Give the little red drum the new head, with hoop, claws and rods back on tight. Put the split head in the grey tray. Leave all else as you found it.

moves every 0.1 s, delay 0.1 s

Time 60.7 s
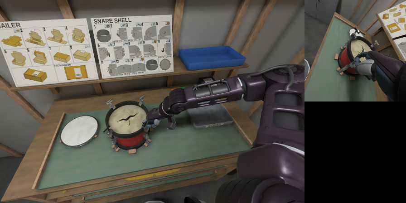C546 R502620325511599496407512535000t528566579i522596600m504534554r492531550l481531546e579549310 E478546

R519500509i502498501
R510500518i501498501e507503495
R500500522i499497502e497504503
R490500520i498496502e488502510
R481500515i493499501e483498514
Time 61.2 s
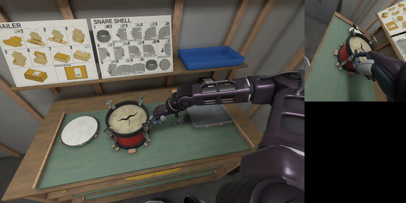C545 R506620332511599496407512534000t528566579i531592602m504534554r492531550l481531546e583550308 E478546

R476500505i493501500
R477499494i495502499
R484499483i499505498
R493499476i501505498
R505499476i501506498
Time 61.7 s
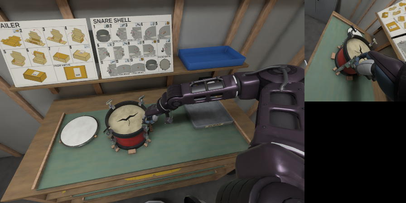C546 R499620330512599496407512535000t528566579i520588603m504534554r492531550l481531546e577550311 E478546

R515499481i502505498
R521499492i503502499
R521499503
R515500513i503496502
R507500519i501494503
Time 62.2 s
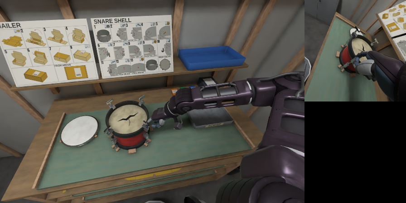C546 R506619326511599496407512534000t528566579i525598599m504534554r492531550l481531546e584551307 E478546

R496500521
R487499519i498496502
R479500512e482493515
R476500502i498502499e482494514
R479499493i498504499
